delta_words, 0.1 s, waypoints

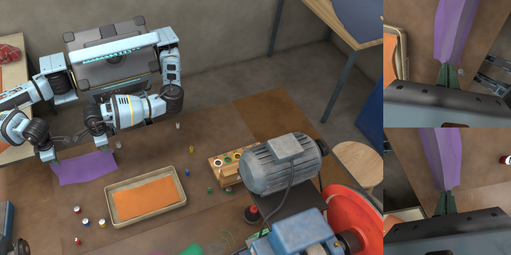R -561 1133 729, 0 100 0, 36 0 -93, 3. L -373 1134 795, 1 100 -1, -37 1 93, 2. Base. Camera 1239, -1 78 62, 100 1 0

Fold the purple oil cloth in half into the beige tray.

R left 1 up 27 tipaway 0 close 3 L left 1 up 26 away 1 tipaway 0 close 2 B500500500
